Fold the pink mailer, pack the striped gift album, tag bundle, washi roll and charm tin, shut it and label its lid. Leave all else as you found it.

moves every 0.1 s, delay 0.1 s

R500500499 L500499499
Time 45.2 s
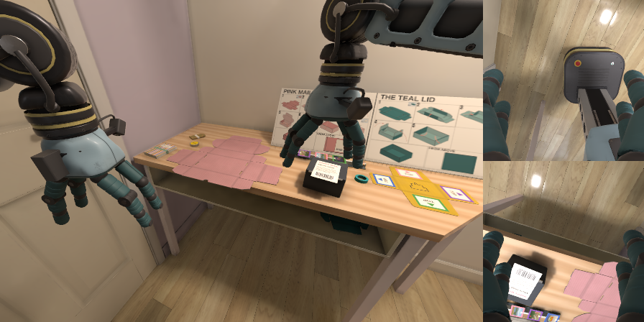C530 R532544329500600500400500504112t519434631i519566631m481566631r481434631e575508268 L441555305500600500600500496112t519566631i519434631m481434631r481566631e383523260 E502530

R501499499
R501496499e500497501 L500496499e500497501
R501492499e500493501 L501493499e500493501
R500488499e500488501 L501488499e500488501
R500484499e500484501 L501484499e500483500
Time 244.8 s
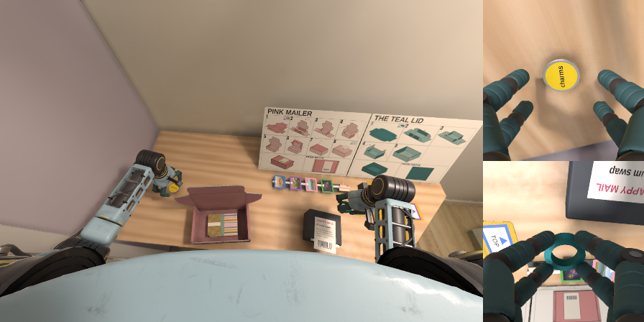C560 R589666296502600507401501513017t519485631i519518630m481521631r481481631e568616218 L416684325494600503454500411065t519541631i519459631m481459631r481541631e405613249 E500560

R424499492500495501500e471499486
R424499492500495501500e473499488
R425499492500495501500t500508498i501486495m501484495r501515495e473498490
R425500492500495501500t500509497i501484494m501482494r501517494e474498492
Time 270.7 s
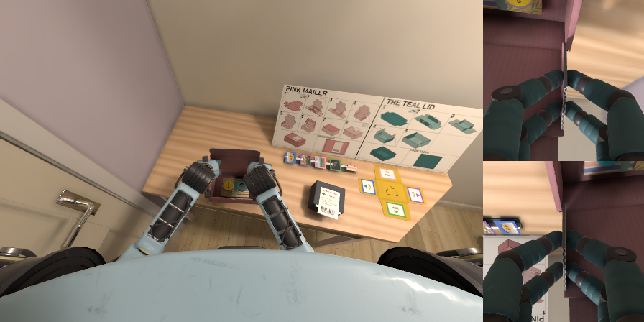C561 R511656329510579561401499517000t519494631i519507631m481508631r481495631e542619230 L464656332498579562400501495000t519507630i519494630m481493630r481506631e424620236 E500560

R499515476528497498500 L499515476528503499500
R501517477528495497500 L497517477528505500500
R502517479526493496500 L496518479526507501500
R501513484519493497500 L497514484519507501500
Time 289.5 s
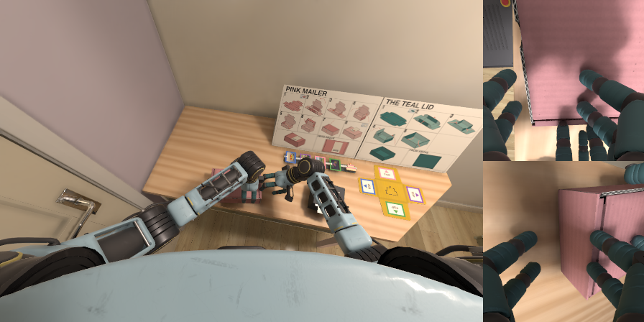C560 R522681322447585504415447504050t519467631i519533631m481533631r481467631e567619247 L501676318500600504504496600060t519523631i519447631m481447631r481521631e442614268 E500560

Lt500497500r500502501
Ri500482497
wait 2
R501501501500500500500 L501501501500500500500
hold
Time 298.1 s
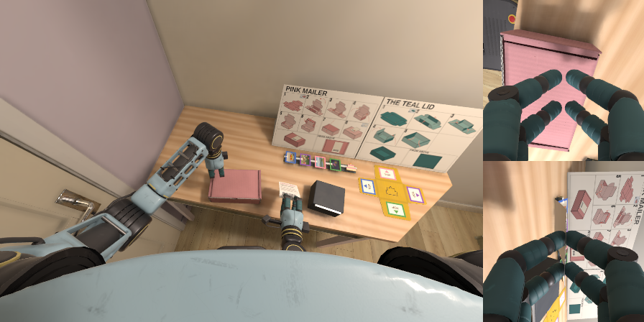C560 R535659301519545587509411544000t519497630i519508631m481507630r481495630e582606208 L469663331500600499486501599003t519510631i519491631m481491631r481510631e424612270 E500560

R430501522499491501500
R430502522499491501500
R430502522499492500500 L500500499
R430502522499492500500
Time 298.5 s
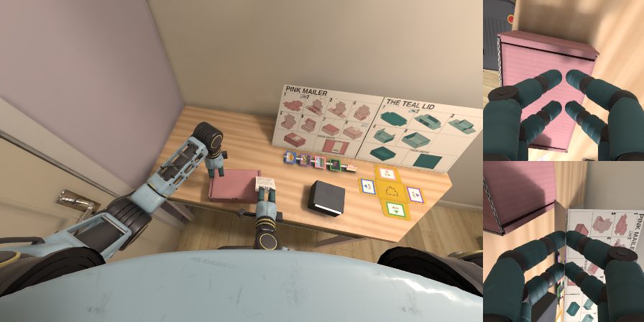C560 R513659308511546588505411546000t519496630i519508631m481507630r481495630e568614214 L469663332500600499486501599003t519510631i519491631m481491631r481510631e424612270 E500560

R432501522499492500500
R448501516499493501500
R469500509
R486500503
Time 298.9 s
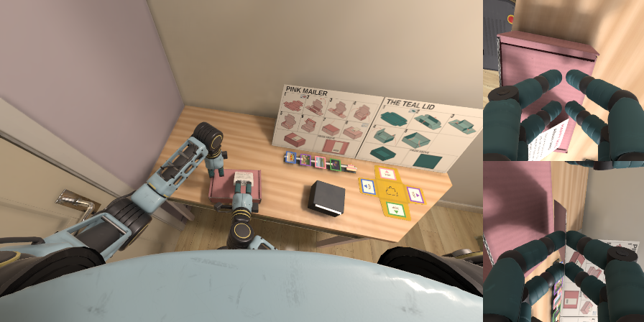C560 R494660314505547588502411547000t519496630i519508631m481507630r481495630e553619222 L469663332500600499486501599003t519510631i519491631m481491631r481510631e424612270 E500560

hold
hold
hold
R501508500498500500500 L515500501501503500500
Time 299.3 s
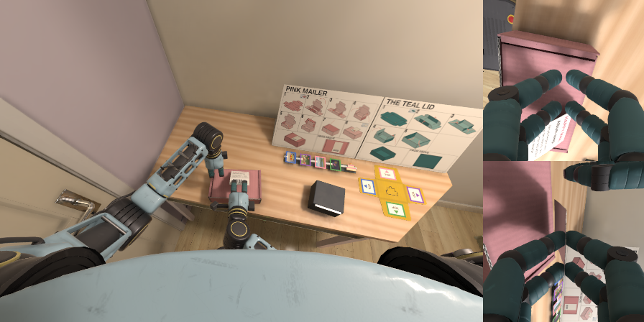C560 R492660315503547588502412547000t519496630i519508631m481507630r481495630e551619223 L469663332500600499486501599003t519510631i519491631m481491631r481510631e424612270 E500560

R501516501496500500500 L531500502501506500500
R501520500495500500500 L545501503502509500500
R501519498495500500500 L550501504502510500500
R501519496495500500500 L550502503503511500500
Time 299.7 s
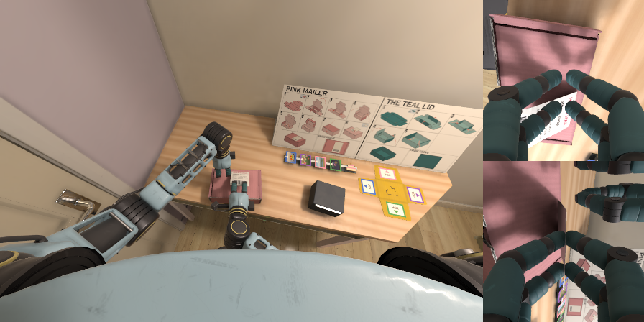C560 R492664315503550587501413550000t519496630i519508631m481507630r481495630e551619224 L478664333500600500492500600003t519510631i519491631m481491631r481510631e429611273 E500560

R500518494495500501500 L547506502503510500500
R500518494494500501500 L535521500502508500500
R500516495494500501500i500486493r500506498 L522536497
R500512496495500500500 L510540496
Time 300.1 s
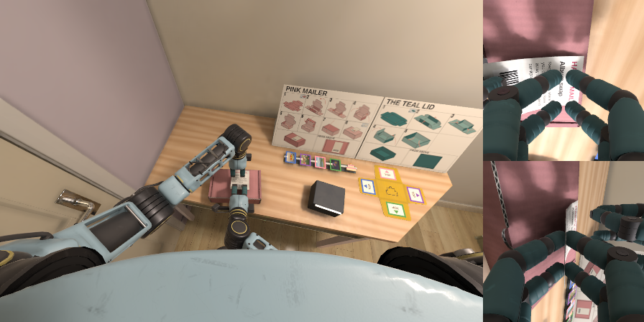C560 R492670314503555584502416555000t519496630i519508631m481507630r481495630e549619224 L491667334499600502502498600003t519510631i519491631m481491631r481510631e438609276 E500560

L503534496
L500521497
hold
hold
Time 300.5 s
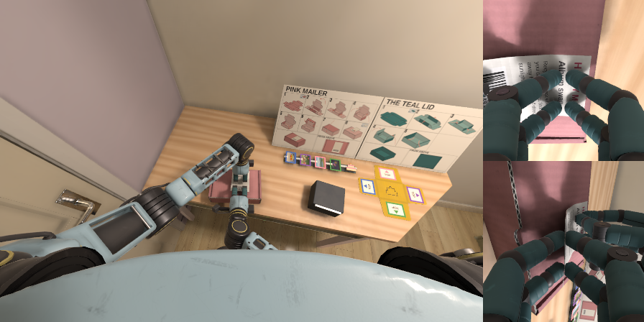C560 R492673314503558582502418557000t519496631i519508631m481507630r481495630e549619225 L493676333500600503503497600003t519510630i519491631m481491631r481509631e442609277 E500560

Lt500500501
hold
Lt500497499i500506498m500505498r500495498
R500499500t500506498i500489495m500491496r500505498 Lt500495498i500509497m500509497r500492497
R500497500t500502499i500496498m500497498r500502499 Lt500496498i500507497m500507497r500493497
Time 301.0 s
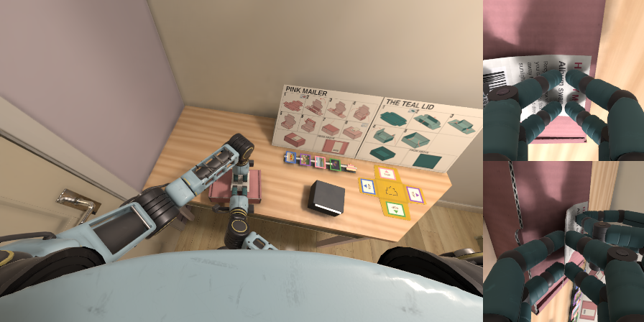C560 R492673314503558582502418558000t519496631i519508631m481507630r481495630e549619225 L493676334500600503503497600002t519509631i519491631m481491630r481509630e442609277 E500560

R500495500t500499500i500501500m500501500r500499500
Rt500497500i500503500m500503500r500497500 Lm500504499r500496499
Rt500495500i500505500m500505500r500494500 Li500504498m500505498r500495498
Rt500482499i500515500m500515500r500483500 Lt500496499i500507497m500508497r500492497
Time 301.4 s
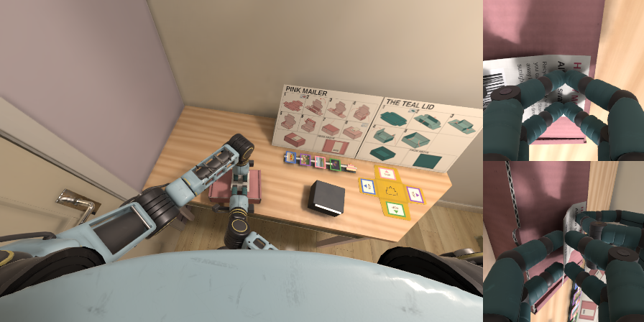C560 R492672314503558582502418558000t519494631i519509631m481508630r481493630e549619225 L493676334500600503503497600000t519508629i519495629m481494629r481507629e442609277 E500560

Rt500480499i500512500m500512501r500481500 Lt500495499
R500499499t500482498i500508500r500482499
Rt500489498r500487499
R499498496t500487498i500507500m500508500r500485499 Lt500497499i500506497m500507497r500494497
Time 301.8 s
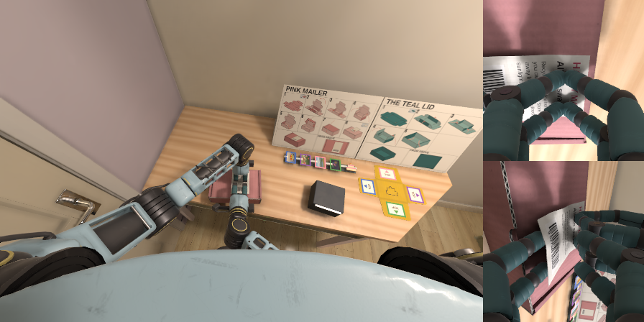C560 R492672314503558582502418557030t518475631i519521631m481520631r481476631e549619225 L493676333500600503504497600000t519507629i519495629m481494629r481506629e442609276 E500560

R499495494t500480498i500516500m500516500r500478498 L499507498i500505498m500506498r500495498
R499493491t500481498r500479498 Lt500498500i500504499m500505499r500496499
R499492485t500484499i500514500m500515500r500480498e506498492 Lt500499500i500503499m500504499
R499493477t500488500i500511500m500513500r500483498 Lr500497499
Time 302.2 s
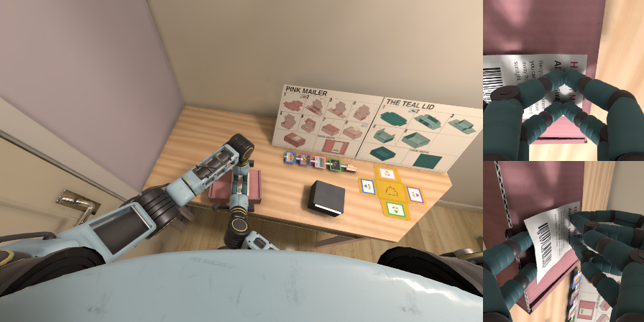C560 R492670314503557582502418557052t518461629i519529631m481529631r481464630e549619224 L493676333500600502504498600000t519506629i519495629m481494629r481506629e442609276 E500560

R499492465t500492501i500508500m500510500 Li500503499m500503499
R501491457t500499501i500499500m500499500r500493499 Lt500501500i500502499m500503499r500499499
R506490464t500511502i500491500m500491500r500511501 Li500502500m500502500r500499500
R513491476t500516502i500485499m500484499r500522501 L498506500m500502500r500498500
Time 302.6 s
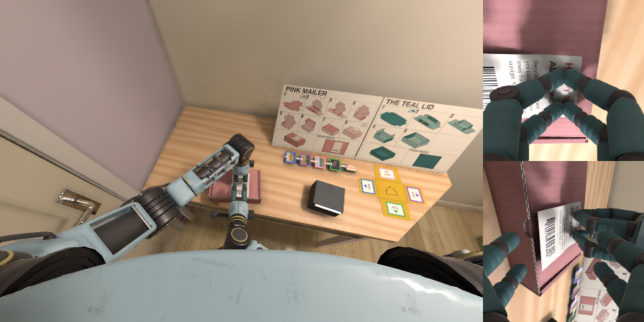C560 R491668306503557582502418557072t518451629i519540631m481540631r481451629e551618220 L493676334500600503504497600000t519507629i519494629m481494629r481506629e442609277 E500560

R519491485t500508501i500501500m500499500r500508501 L498497500t500497499i500505498m500506498r500494498
R522491489t500503501i500501500m500501500r500503501 L498489498t500496499i500507497m500508497r500492497
R523491490i500507500m500507500r500496500 L497489485500500500500
R523491489i500504500r500498500 L498493472t500502502i500496502m500496502r500503502e487513480
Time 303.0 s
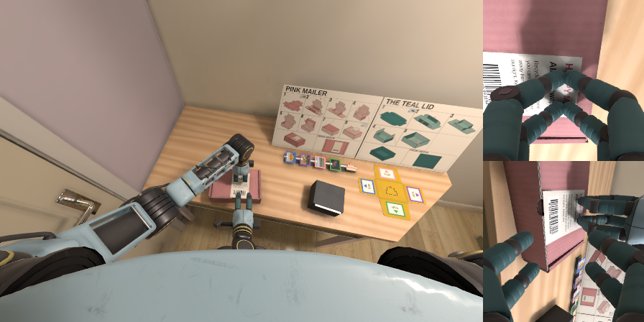C560 R496665299503558582502418558054t518463631i519533631m481533631r481465631e557616214 L493676333500600503503497600000t519507629i519495629m481494630r481506629e441609276 E500560

R523490488 L498506470
R520491489 L499512479m500497501r500503501
hold
hold
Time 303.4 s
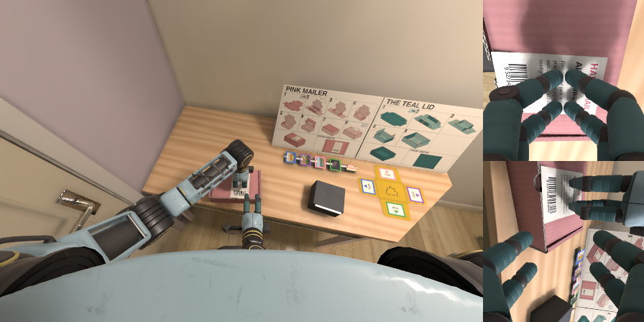C560 R503662296503558582502418558057t518463632i519537631m481536631r481463631e564613210 L492675326500600503503497600002t519509631i519492631m481491631r481508631e438613271 E500560

hold
R499500500500500500500 L500500500500500500500t499501500i500499500
hold
Lm500499500
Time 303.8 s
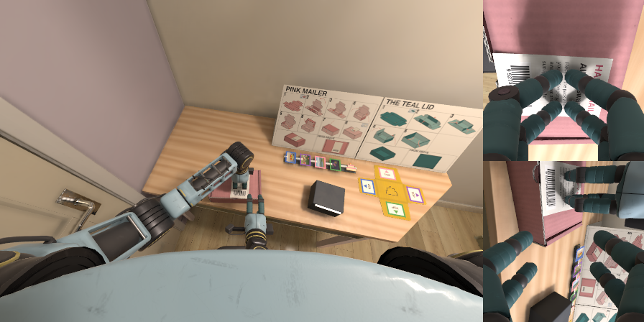C560 R505661295503558582502418558058t518463632i519537631m481537631r481463631e565613210 L492676325500600503504497600002t519509631i519491631m481491631r481509631e438613271 E500560

Li500499500
hold
R503499499 L500501500
R511496495 L499505499
R520493492501500500500 L499504499m500500501r500501501
R524491490 L499495499
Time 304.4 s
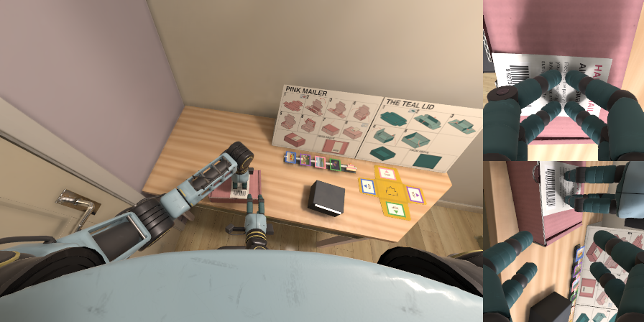C560 R505661295503558582502418558058t518463632i519537631m481537631r481463631e566613209 L492676326500600503503497600003t518509631i519490631m481490631r481509631e438613271 E500560

R523491490 L499489494
L499489479r500501501
R508496496 L498497467
L498509468m500500499r500500499
